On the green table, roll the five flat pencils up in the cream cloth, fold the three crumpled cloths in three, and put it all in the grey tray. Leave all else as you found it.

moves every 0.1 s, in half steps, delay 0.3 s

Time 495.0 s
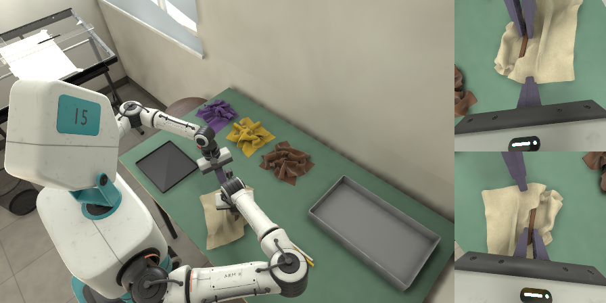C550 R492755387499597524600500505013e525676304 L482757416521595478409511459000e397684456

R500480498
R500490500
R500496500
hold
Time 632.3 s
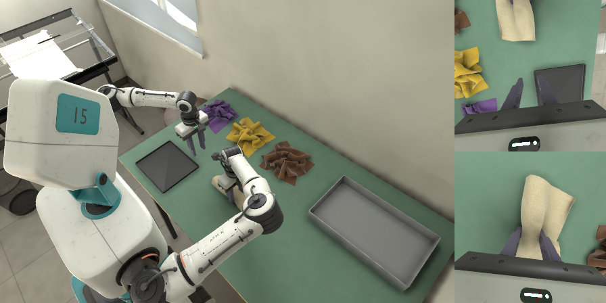C550 R493758405500600500573500568045e513665337 L454733448500600500427500432040e380668461

hold
R498502498500500500497
hold
R500500500498500502497
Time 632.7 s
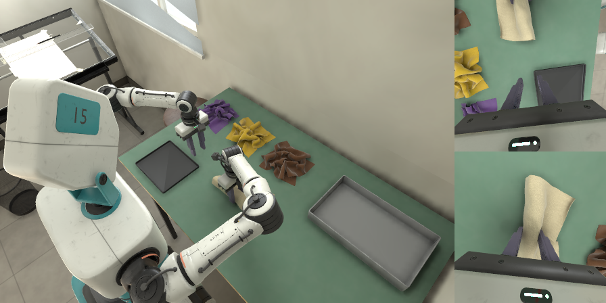C550 R493758405500600500573500568040e513665337 L454733448500600500427500432040e380668461

R500500500
R500502500500500500500
hold
R500500500
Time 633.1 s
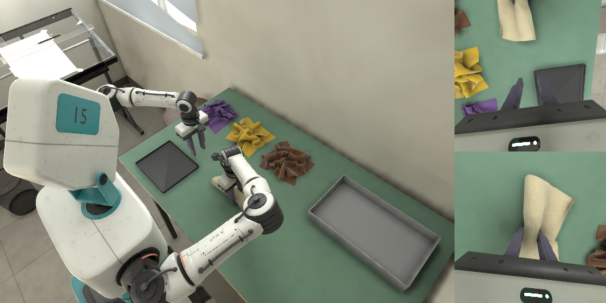C550 R493758405500600500573500568035e513665337 L454733448500600500427500432040e380668461

R500498500
R500496500
R500490500
R500486500
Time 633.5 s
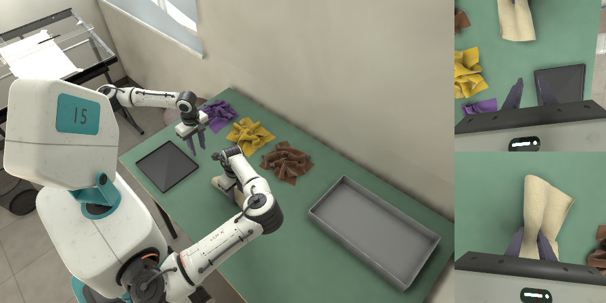C550 R493758405500600500573500568035e513665337 L454733448500600500427500432040e380668461

R500486498
R500484498
R500482500
R502482500
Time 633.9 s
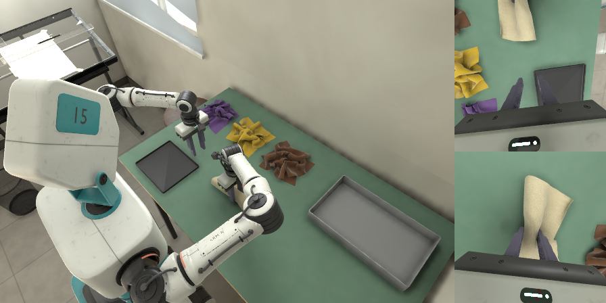C550 R493756405500600500573500568035e513664337 L454733448500600500427500432040e380668461

R502484498
R500484498
R500486500
R500490500
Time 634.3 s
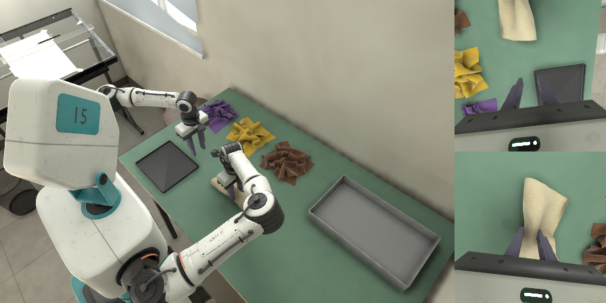C550 R493753405500600500573500568034e513662336 L454733448500600500427500432040e380668461

R500492500
R500494500
hold
hold
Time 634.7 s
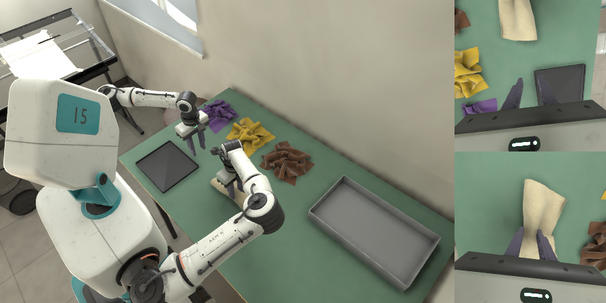C550 R493749405500600500573500568034e513661335 L454733448500600500427500432040e380668461

R502500500500500500506 L500500500500500500503
R502492500
R502484498500500500516 L502502498500500500506
R502482496 L503502494
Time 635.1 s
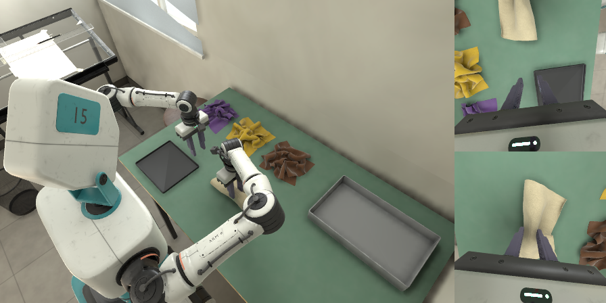C550 R493749405500600500573500568034e513661335 L454733448500600500427500432040e380668461

R505482493500500500506 L505504491500500500507
R509488491 L509506489
R514494484500500500506 L512508482500500500506
R523496475 L519512476
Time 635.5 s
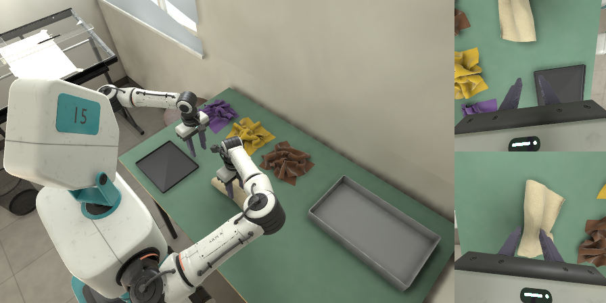C550 R493745404500600500573500568057e513659334 L455733447500600500427500432050e381668461

R532498468500500500506e513492470 L524514467500500500508
R538498463 L530518462
R539498459500500500505 L531520458500500500507
R541498457 L531520458
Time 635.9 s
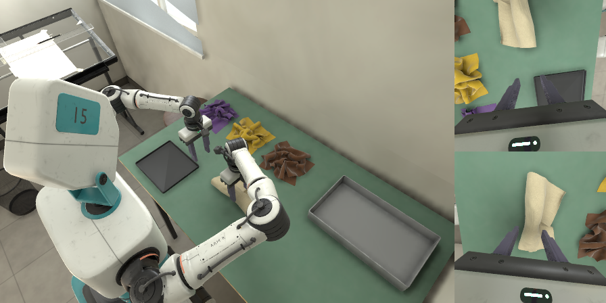C550 R497744400500600500573500568069e515658330 L458736443500600500427500432064e384669460

R541498459498500500503 L529518460500500500505
R536500463 L528518464
R530500468 L524516469e531500486
R523500475 L517510476
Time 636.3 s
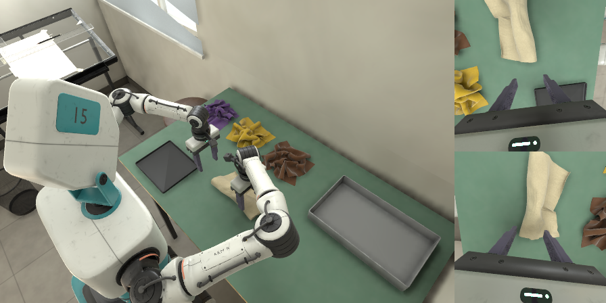C550 R506743390500600501573500568077e519657320 L465740434500600501427500432076e393670458

R514498484 L510506485
R507498493 L505504493
L502502500500500498503
hold
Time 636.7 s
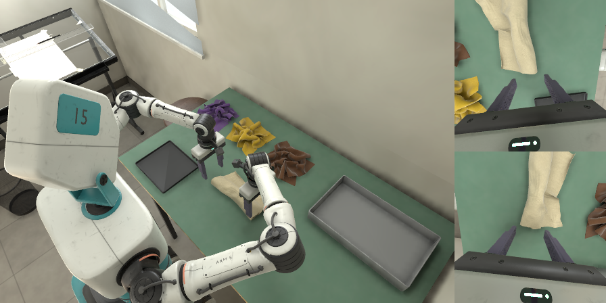C550 R513743384500600500573500569076e521658312 L470743428499600501427500432076e400671455

hold
hold
hold
L512500497498500498491
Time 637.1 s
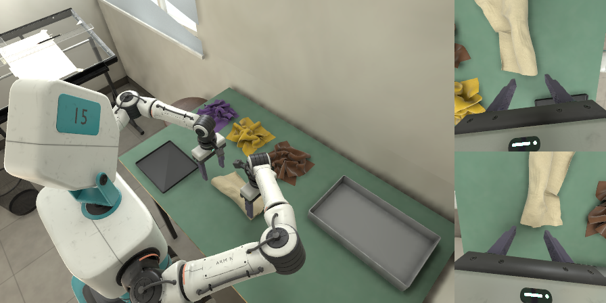C550 R513743384500600500573500568076e521658311 L470743427500600501427501432079e400671455

L525500491496500497471
L541502485493500495500
L556506479491500491460
L568508476488500487477
L574506475486500488478
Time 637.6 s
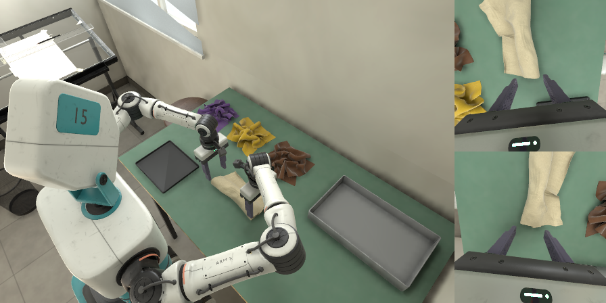C550 R513743384500600500573500568076e521658311 L474743426502600498427500432060e401672454

L570508476486500488500
L564508478488500487493e530514480
L552510482493500489500e524510483
L537512488495500493500e517510488
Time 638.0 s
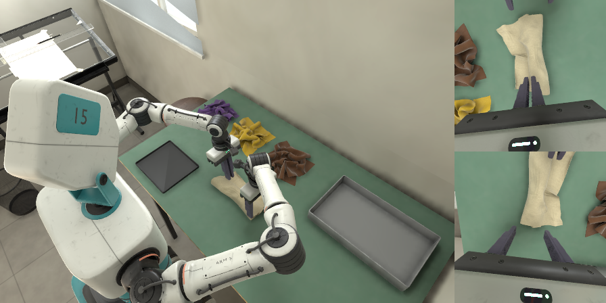C550 R513743384500600500573500568076e521658311 L489745421510599489427499432007e409676450

R500502500 L521520493495500495500
L511528495
L506534497
L504538498500500498500
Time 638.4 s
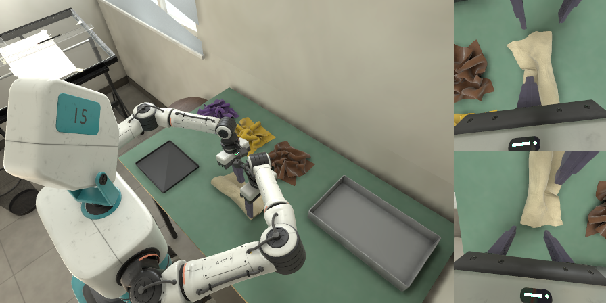C550 R513743384500600500573500568076e521658311 L498747417516597483427500432000e415679446

L504534500
L504524502
L502512502
L502504504
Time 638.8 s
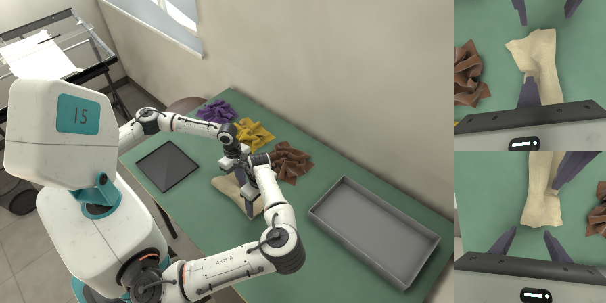C550 R513743384500600500573500568076e521658311 L500755416517597482427500432000e415683445

L505502505
L509502507
L509502509
L509502511
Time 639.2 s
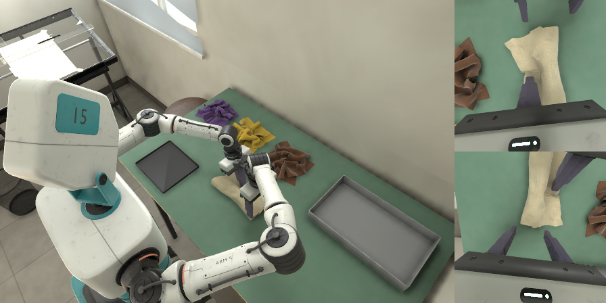C550 R513743384500600500573500568076e521658311 L501757417518597482427500432000e416685445

L511502511
L514502512
L514502512
L514502512
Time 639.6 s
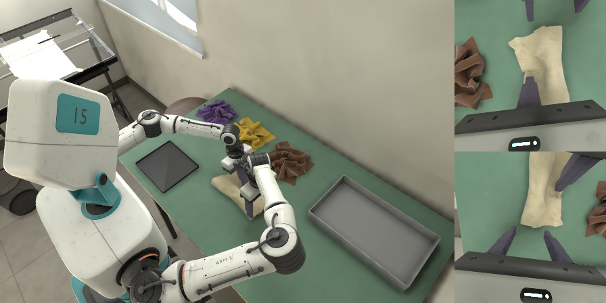C550 R513743384500600500573500568076e521658311 L503757419517597482427500432000e417686443

L514502512
L513502510
L511502509
L509502509
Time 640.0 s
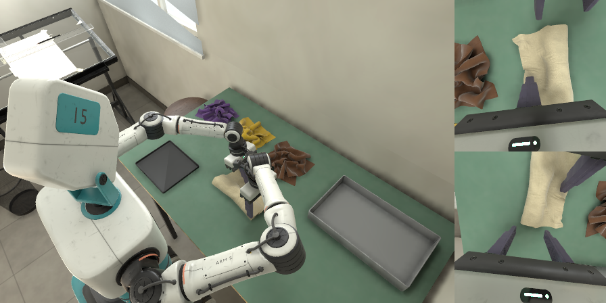C550 R513743384500600500573500568076e521658311 L506757421517597482427500432000e419686441

L507502507
L505500505500500500510
L500492504500500500507
L498480502502500500510
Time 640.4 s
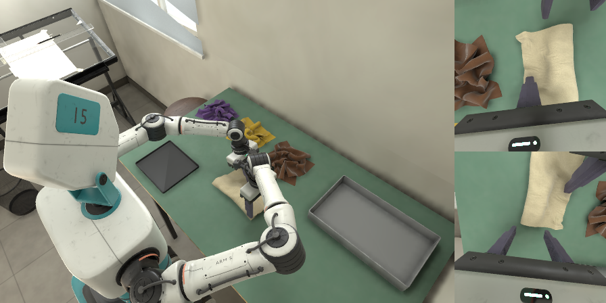C550 R513743384500600500573500568076e521658311 L508757423517597482427500432000e421686439

L496468502504500502500
L492466503504500503510e500472502
L482472502505500505500
L470480504507500507529
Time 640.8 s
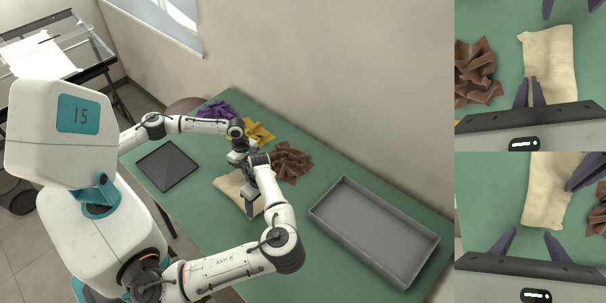C550 R513743384500600500573500568076e521658311 L508754424517597482427500432010e421685439

L456484505507500507500
L444484507507500507516
L432484506509500509500
L426486507509500511514
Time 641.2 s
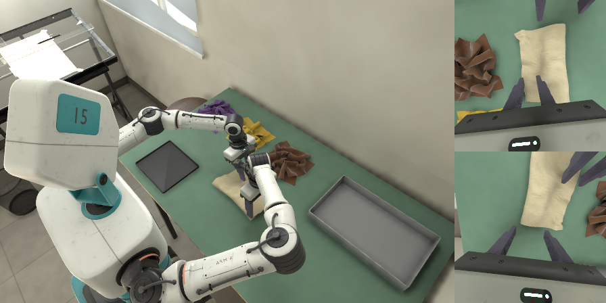C550 R513743384500600500573500568076e521658311 L503749425513598487427501432033e420680441

L426488505509500511500e459474527
L426490505507500509511
L432490504507500509500
L440494505505500509504
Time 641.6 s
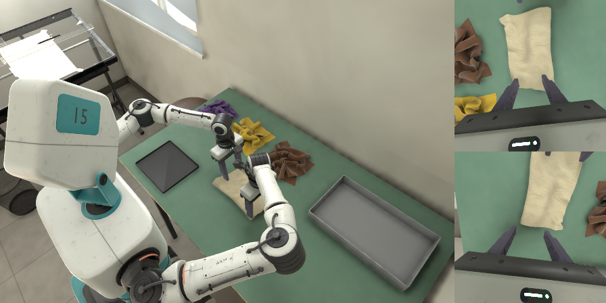C550 R513743384500600500573500568076e521658311 L488745426507600494427501432063e411676448

L458496503503500508500
L472498501502500504500
L486498500
hold
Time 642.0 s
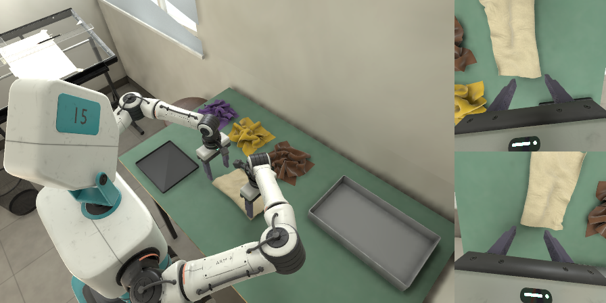C550 R513743384500600500573500568076e521658311 L475744427502600499427501431078e403672453

hold
hold
R503506506500500500493 L506506503500500502491
R507512511500500500477 L513514507500500502475
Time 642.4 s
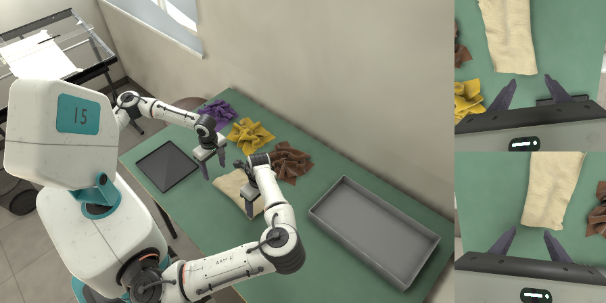C550 R513743384500600500573500568076e521658311 L471743427501600500427501431078e401672454

R510520515 L519522510
R512526519500500500480 L524526511500500498466
R510528517 L521526510
R508526513 L517524508
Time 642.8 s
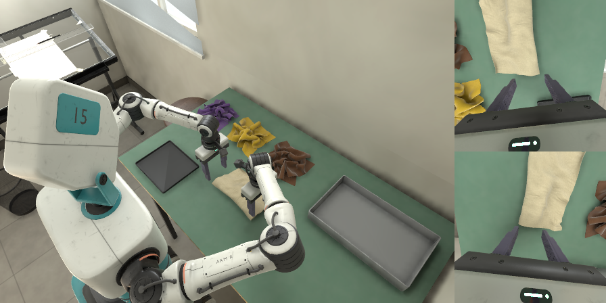C550 R514745385500600500573501568054e521659313 L473745428499600500427500431078e402672453

R505522507 L511522505
R502518504 L504520502
R500516502 L500518500
R500518500 L500518500
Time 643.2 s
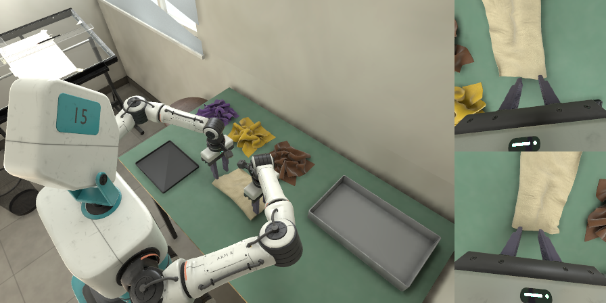C550 R516751389500600499573501568044e521662317 L477751430500600500427500431044e405676452

R500518500 L500516500
R500516500e498498504 L502514500
R500514500e498498504 L502514500
R502512502 L500512500
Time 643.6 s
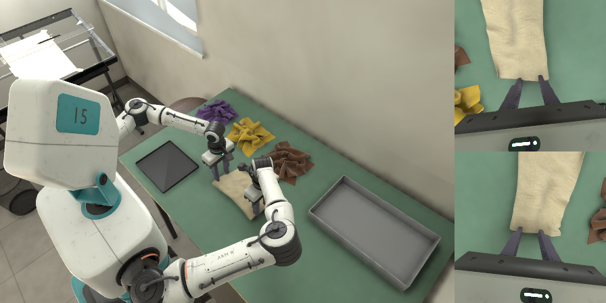C550 R516755389500600500573501568044e521665318 L478755430500600500427500431044e406678452

R500508500 L500508500500500500497
R500504500500500500497 L500506500
R500504500500500500509
L500504500500500502496
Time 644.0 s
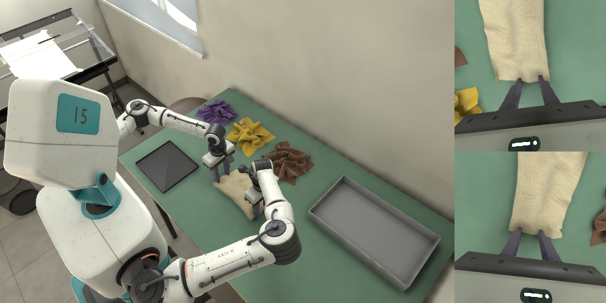C550 R516758389500600500573501568044e521665319 L478757430500600500427501431044e406679452

L498504500500500502509
hold
hold
hold
